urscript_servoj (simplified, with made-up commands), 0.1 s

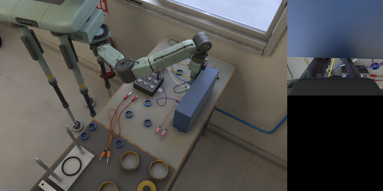R joints 47 107 -75 75 103 -109 45, 789 -79 995, -1 0 -100, -23 -97 0, 17. Torso joints 590. Base. Camera 808 -895 1963, -20 54 -82, 95 31 -3
servoj([0.8210, 1.8593, -1.3053, 1.3017, 1.7914, -1.9015, 0.7889])
rq_move(218)
set_torso([0.590])
set_base([0.000, 0.000, 0.0000])

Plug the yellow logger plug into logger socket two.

servoj([0.8216, 1.8595, -1.3050, 1.3030, 1.7922, -1.9023, 0.7902])
rq_move(198)
